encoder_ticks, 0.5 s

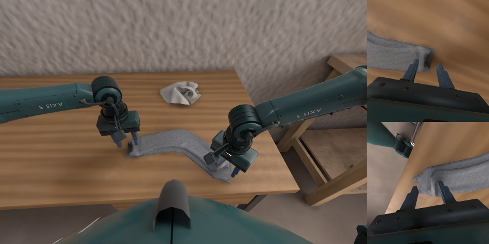R joints 103 38 -126 125 -99 62 -48, 341 -149 830, 1 0 -100, 72 70 1, 51. L joints 84 42 -98 105 -97 80 -109, 439 168 848, 0 0 -100, -13 99 0, 46. Torso joints 364. Base. Head -3 47. Camera 109 -4 1292, 68 -3 -73, -5 -100 0
3216,2484,616,3473,921,2750,1503,51,3004,2530,935,3242,942,2957,805,46,364,0,0,2048,2015,2582

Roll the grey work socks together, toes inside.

3216,2492,613,3479,916,2750,1503,54,3036,2560,954,3266,972,2990,782,49,364,0,0,2048,2016,2582
